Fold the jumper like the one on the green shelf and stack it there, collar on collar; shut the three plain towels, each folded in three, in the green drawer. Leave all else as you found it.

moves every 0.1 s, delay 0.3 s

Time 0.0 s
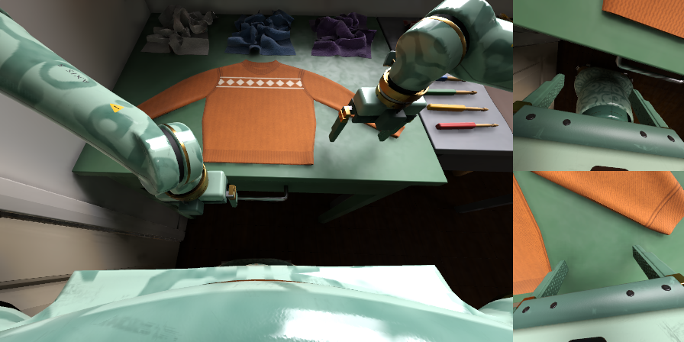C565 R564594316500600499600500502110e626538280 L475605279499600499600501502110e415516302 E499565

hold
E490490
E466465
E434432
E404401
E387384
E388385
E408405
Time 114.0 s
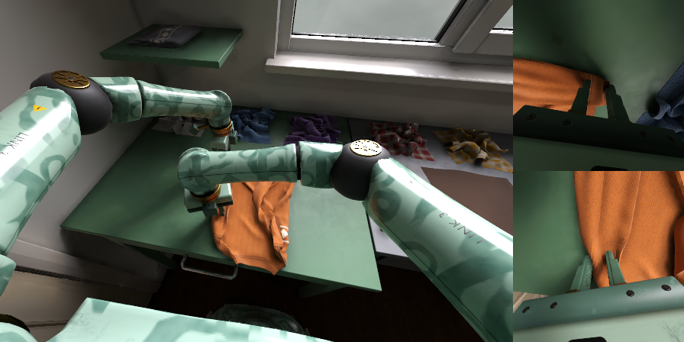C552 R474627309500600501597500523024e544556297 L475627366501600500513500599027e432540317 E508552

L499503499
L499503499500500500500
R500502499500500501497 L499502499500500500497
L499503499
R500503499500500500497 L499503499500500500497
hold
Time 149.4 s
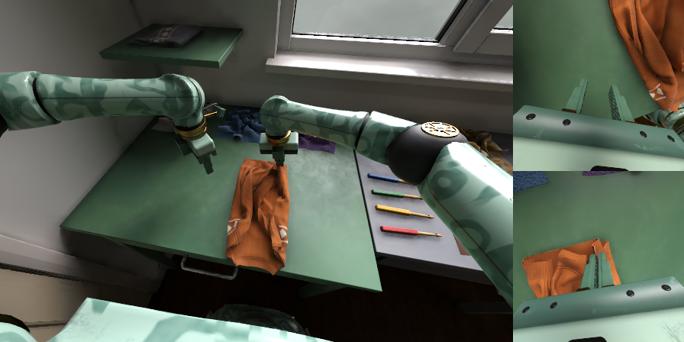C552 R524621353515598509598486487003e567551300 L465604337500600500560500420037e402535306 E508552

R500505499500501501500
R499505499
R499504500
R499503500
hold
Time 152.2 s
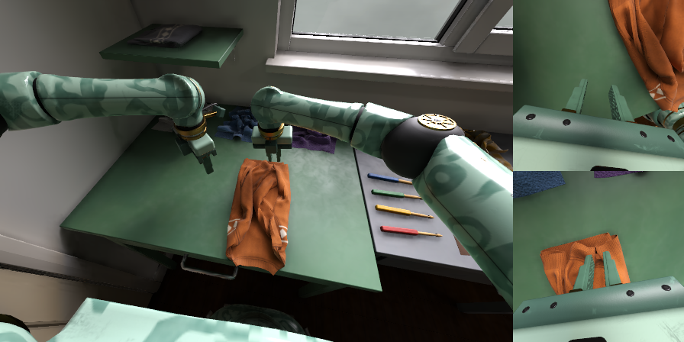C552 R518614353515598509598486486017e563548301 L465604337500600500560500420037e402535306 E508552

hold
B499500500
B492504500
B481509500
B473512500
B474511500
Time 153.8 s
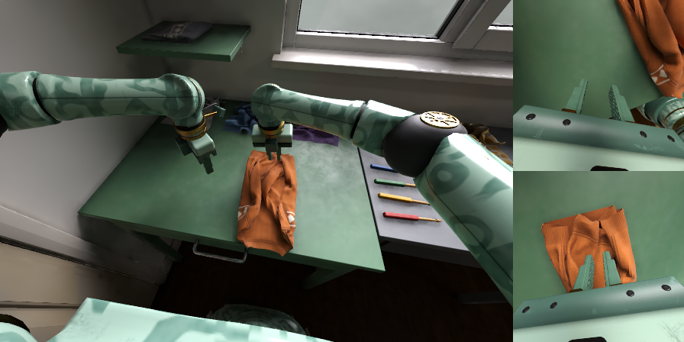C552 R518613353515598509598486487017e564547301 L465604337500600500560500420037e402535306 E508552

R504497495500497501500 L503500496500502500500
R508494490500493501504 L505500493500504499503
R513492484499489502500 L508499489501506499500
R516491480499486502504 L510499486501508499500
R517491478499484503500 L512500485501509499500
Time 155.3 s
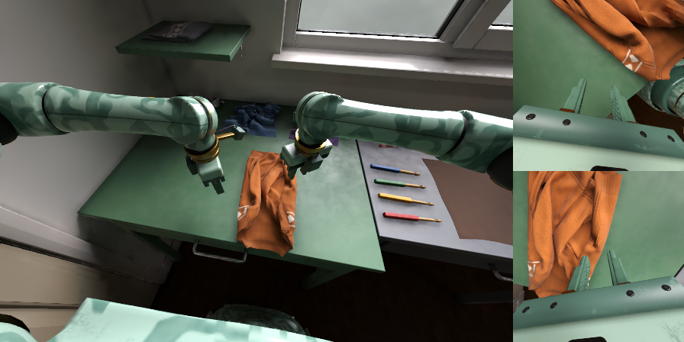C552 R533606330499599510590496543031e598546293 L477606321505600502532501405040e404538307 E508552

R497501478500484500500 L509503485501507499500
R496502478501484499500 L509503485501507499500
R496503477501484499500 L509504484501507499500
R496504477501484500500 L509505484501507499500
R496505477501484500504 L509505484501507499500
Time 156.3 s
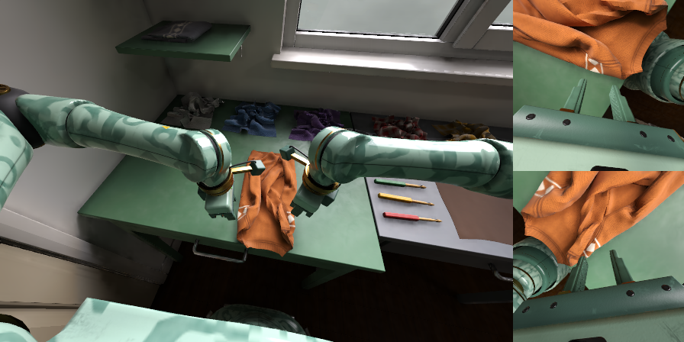C552 R531608305491599509550497587039e607551287 L487610305510599504504504400040e411542311 E508552

R494509477501485499503e496514499 L508506485502506499500
R494508480501488499500e496513499 L506506487501505499500
R495506486501491500500e497509499 L504504491500504500500
R497504493e498504500 L502502495
R499501497500498500500 L501500498500501500500
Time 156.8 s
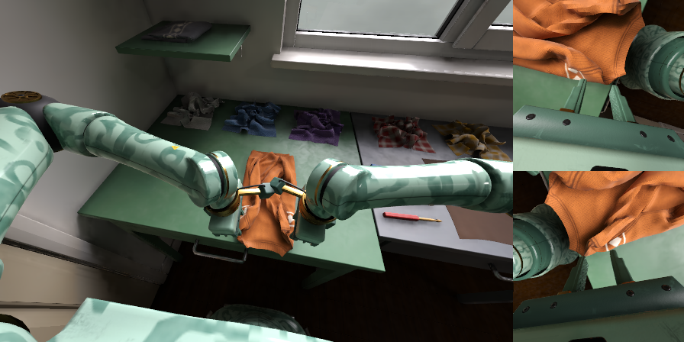C552 R527613293489599508523494597042e605556286 L492613297513599505491507401040e416546312 E508552

hold
hold
hold
hold
R500502499 L499502499
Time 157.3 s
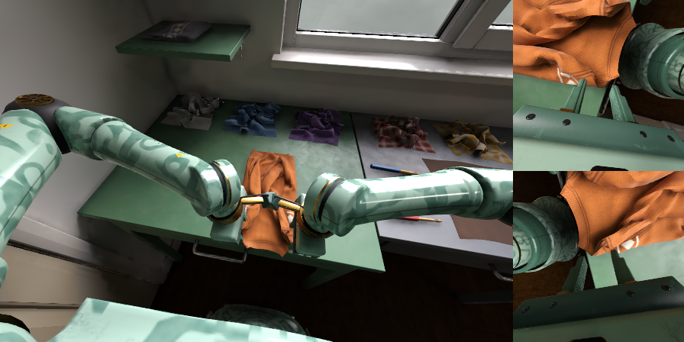C552 R526615289489599508514493599042e605559286 L493615294513599505487507401040e418547313 E508552

R500505498499500499500 L499505499499500501500
R500508497497500498500 L500508499498500502500
R500510496497500498497 L500510499498500502500
R500511497498500499500 L500511499498500502500
R500511498498500499500 L499511498
R500511499 L500511499
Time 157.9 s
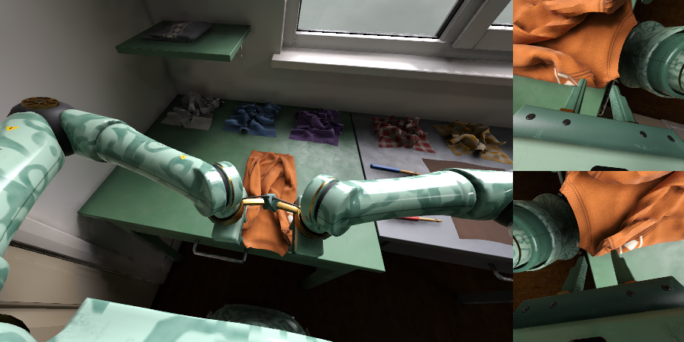C552 R526617288491599506514496599039e604559286 L493617294511599503487505401040e419549313 E508552

R500510500 L500510500
R500508500 L500508499
R500506500 L500506499500500501500
L500503500500500501497
L500501500500500500509
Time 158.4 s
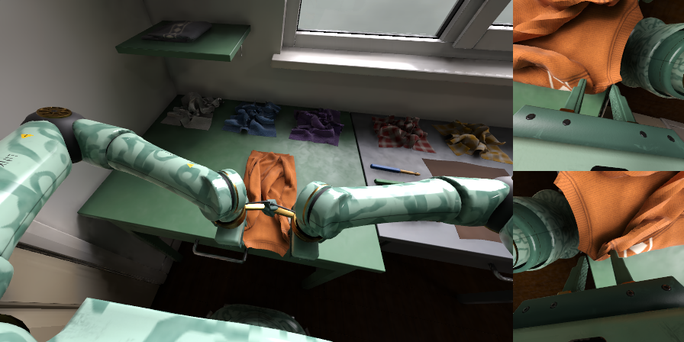C552 R526623288492600503514498599039e603563285 L492623294510600502487503401040e420553312 E508552

hold
hold
hold
hold
hold
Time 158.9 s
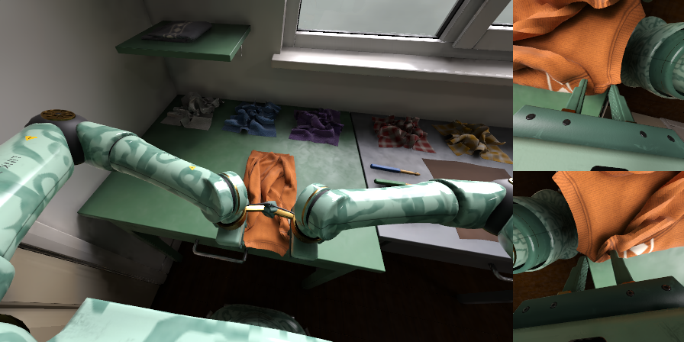C552 R526624288492600504514498599039e603564285 L492625294509600502487503401039e420554312 E508552

hold
R500500499
R500501499 L500501500
R499502500 L500502500
R499502500 L500502499
R500502500 L500502499
R500502500
R500503500
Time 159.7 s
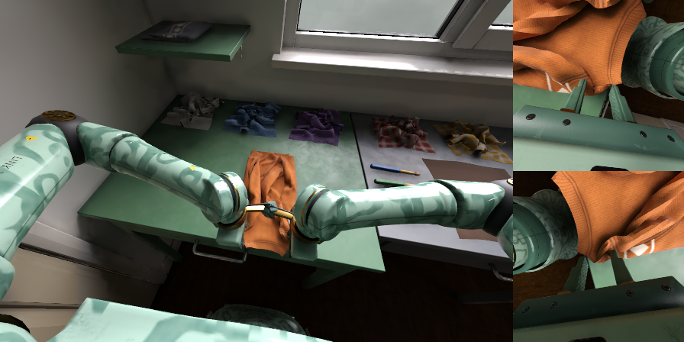C552 R526625288492600504514498599039e603565285 L492625294509600502487503401039e420554312 E508552

L500501500
R500502499
R500502499 L500501500
hold
hold
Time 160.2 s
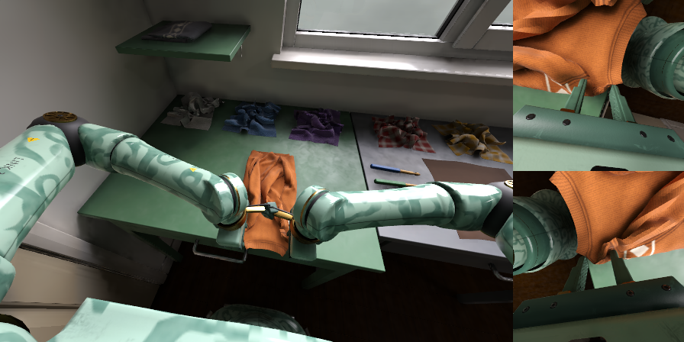C552 R526626288492600504514497599039e603566285 L492626294509600502487503401039e420555312 E508552

hold
R500501500500500500497 L500501500500500500497
R500502500
hold
L500501500
hold
L500501499
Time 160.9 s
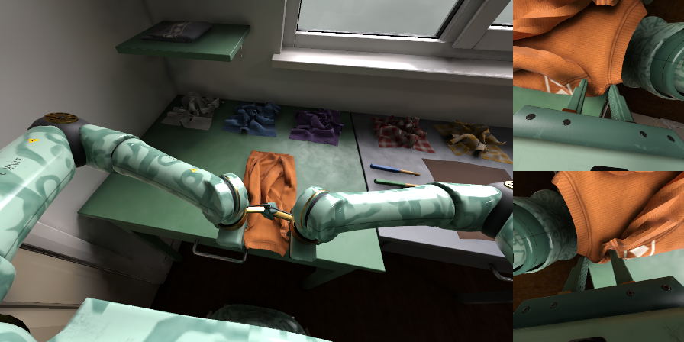C552 R526626288492600504514497599039e603566284 L493626294509600502487503401037e420555312 E508552

R500502499 L500501499
L500502500
hold
hold
hold
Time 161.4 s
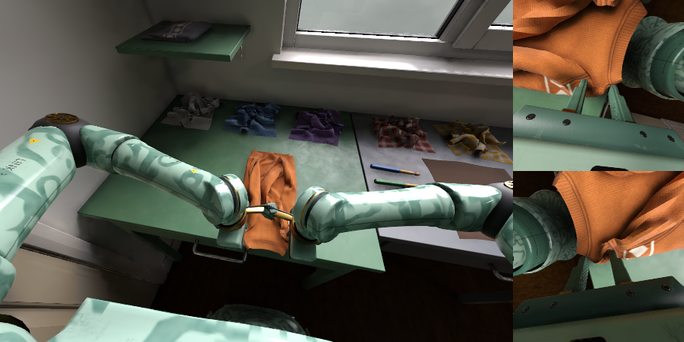C552 R526627288492600505514497599036e603566284 L493627294509600502487503401037e420555312 E508552

R500503499 L500502499
hold
R500502499
hold
hold
hold
hold
L500502500
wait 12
R500503499
hold
hold
R500502499
hold
hold
hold
hold
R500503499
hold
hold
hold
R500502499
hold
hold
hold
R500503499
hold
hold
R500502499499500500497 L500502500499500500496
hold
hold
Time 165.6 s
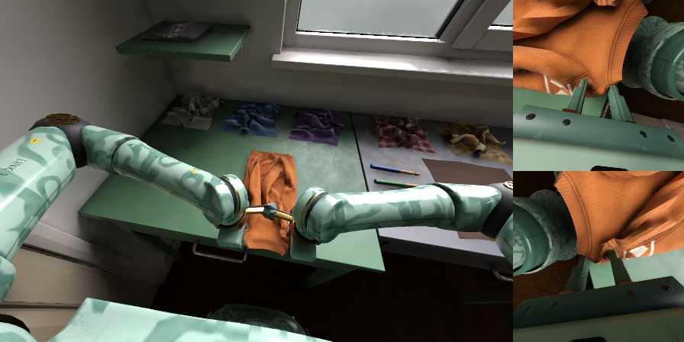C552 R526627288492600505514496599036e603566284 L493627294509600502487503401036e420555312 E508552

R500503499
R500503499499500500496 L500502499500500500497
R500502499
L500503499499500500497
R500503499 L500502499
R500503499499500499497 L500502499499500500497
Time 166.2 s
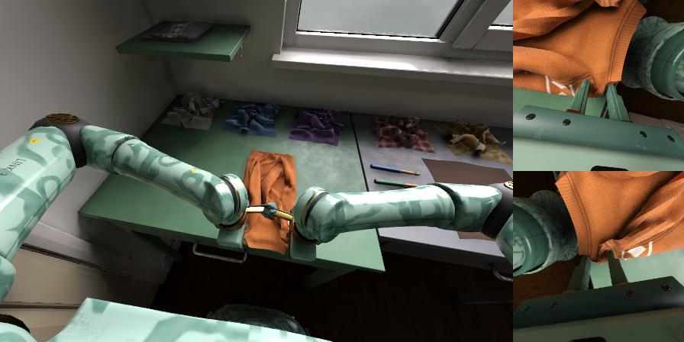C552 R526627288491600505514496599029e603566284 L493627294509600502487503401030e420555312 E508552

R500502499
R500502499499500500497
hold
R500503498499500500497 L500502499500500500497
hold
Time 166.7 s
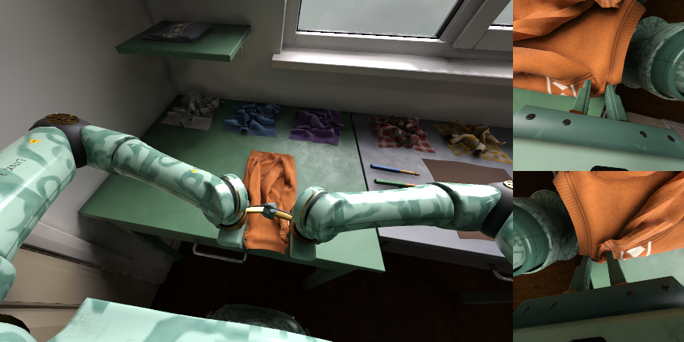C552 R526626288492600505514496599027e603566285 L493627294509600502487503401025e420555312 E508552

R500502499499500500497 L500502499499500500497
hold
hold
hold
R500503499499499499497 L500502499499500500496
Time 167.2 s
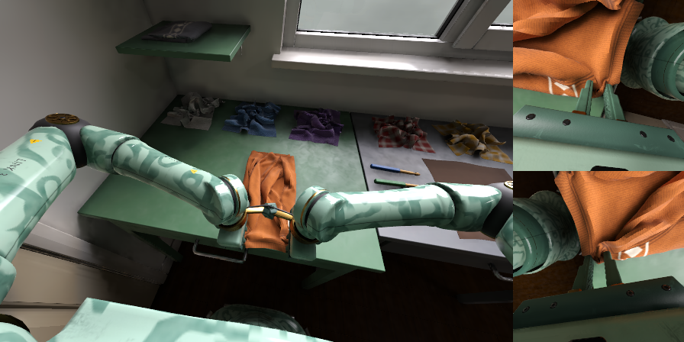C552 R526626288491600505514497599019e603566284 L493627294510600502487504401020e420555312 E508552

hold
R500502499499500500500
L500503500
R500502499499500500496 L500503500500500501496
L499502499
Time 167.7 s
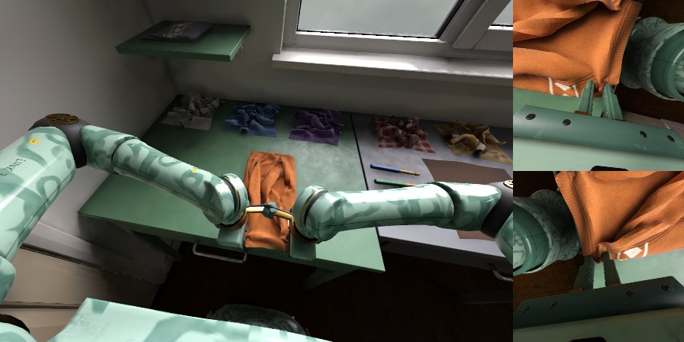C552 R526626288492600504514497599016e603566285 L493627294510600502487503401016e420555312 E508552

R500503499 L499502499
hold
R500502499500500500493 L500502500499500500493
R500502499500500500493 L500502500499500500493
hold
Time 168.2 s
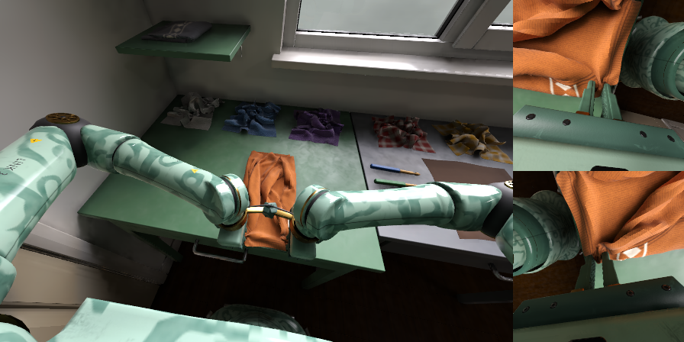C552 R526626289491600504514497599013e603566284 L493627294509600502487503401013e420555312 E508552

hold
hold
R500503499499500499490
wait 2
R501502499
hold
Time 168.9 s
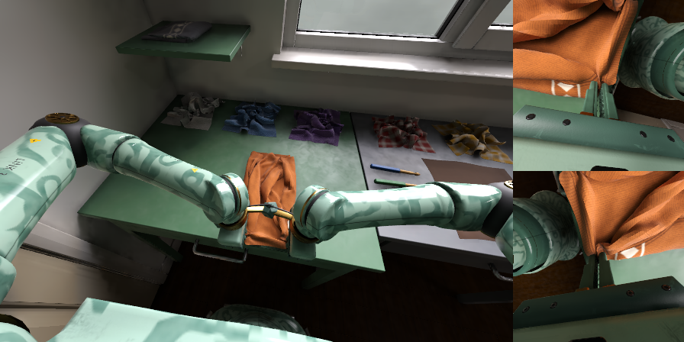C552 R526626289492600504514497599004e603566285 L493627294509600502487503401006e420555312 E508552

hold
hold
R500503499
hold
R500502499
hold
hold
hold
hold
hold
hold
hold
hold
hold
R500503499
hold
R500502499
hold
hold
hold
hold
hold
hold
hold
hold
hold
R500503499
hold
R500502499
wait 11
R500503499
hold
hold
hold
R501498499 L499498500
R501493500499499500500 L499493501499500500500
R500488502499499501500 L500487502498500499490
R500483504499500501500 L500483503498500499500
R501481504498500501500 L500481504
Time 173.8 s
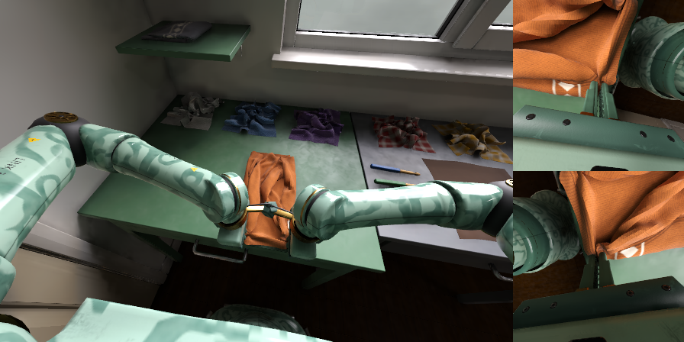C552 R526625288492600504514498599004e603565285 L493626294509600501487503401006e420555312 E508552

R501481505 L500481505499501500500
R501481507 L500481507
R501482508 L501481508
R501482509 L501481509
R501482510 L501482510
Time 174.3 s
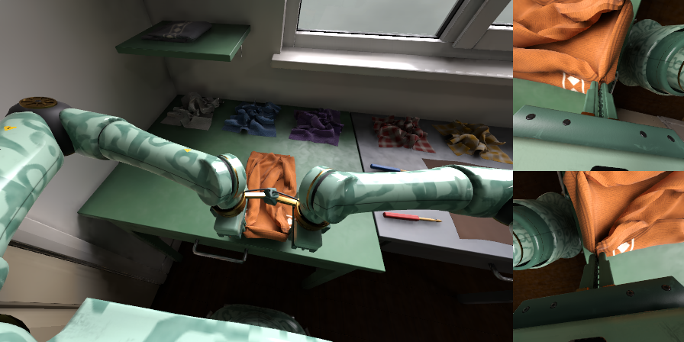C552 R526616291490599501513500599004e604559286 L493617297510599499486500401004e418548313 E508552

R500483511 L501484511
R500484512 L501485512
R501486513 L501486513
R501488513 L501487513
R502489514 L501488514
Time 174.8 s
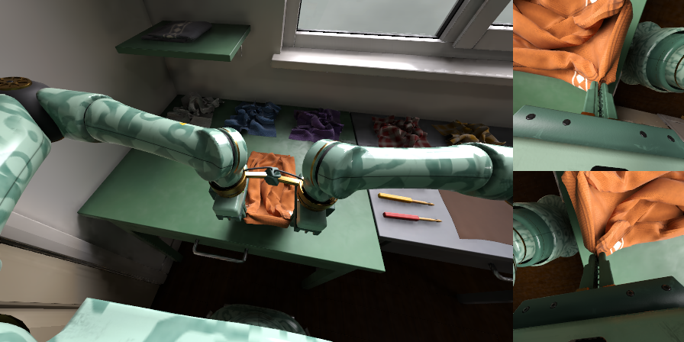C552 R526607296490600501513500599004e604551288 L493607302510599499486500401004e417541313 E508552

R502489515 L501490515
R501490517 L501490516
R501491518 L501490517
R501492518 L501491519
R501492518 L502493518
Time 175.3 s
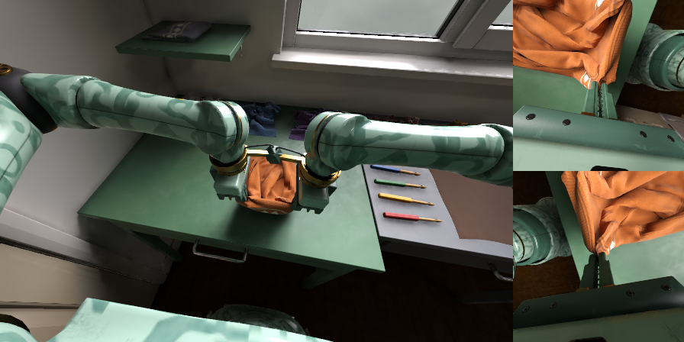C552 R527601304490600501513500599004e604546289 L494601310510599498486500401004e417537313 E508552

R501494515 L502495515
R501496511 L501496512
R501498506 L500498506
hold
hold
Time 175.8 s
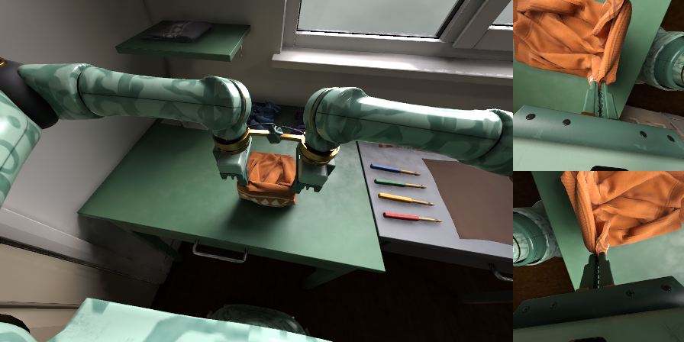C552 R528597314490600501513501599004e602544290 L495597320510599498486500401004e418535313 E508552

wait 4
B502500500
B506500500
B510500500
B514500500
B517500500
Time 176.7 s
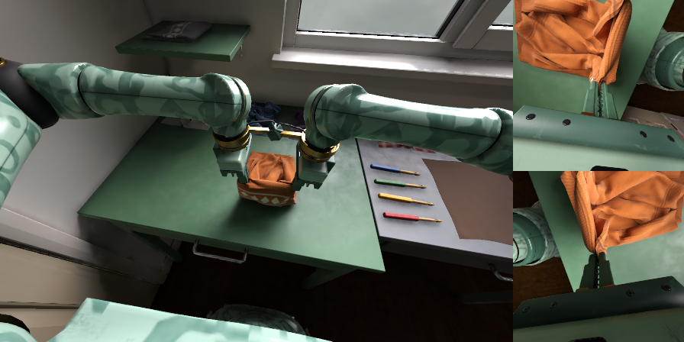C552 R528597315490600501513500599004e602544291 L495597321510599499486500401004e418535314 E508552

B519500500
B520500500
B521500500
B521500500
B520500500
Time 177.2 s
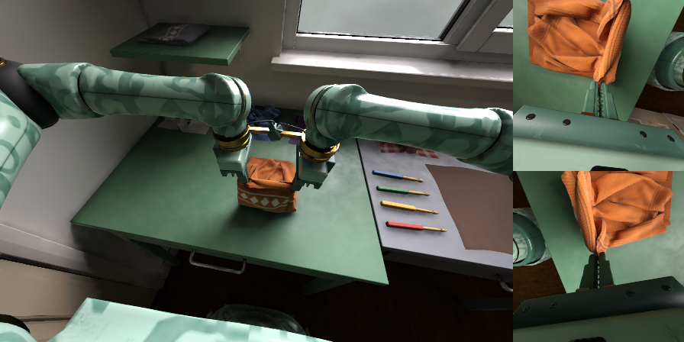C552 R528597315490600501513500599004e602544291 L495597321510599499486500401004e418535313 E508552

B518500500
B516500500
B512500500
B508500500
B505500500
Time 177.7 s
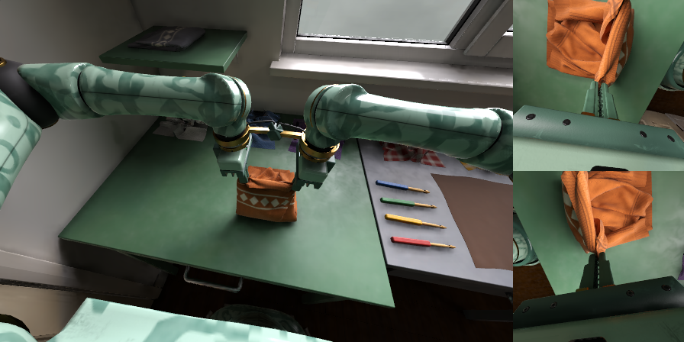C552 R528597315490600501513500599004e602544291 L495597321510599499486500401004e418535313 E508552

hold
hold
hold
hold
R500501503499500500500 L500501503499500500500
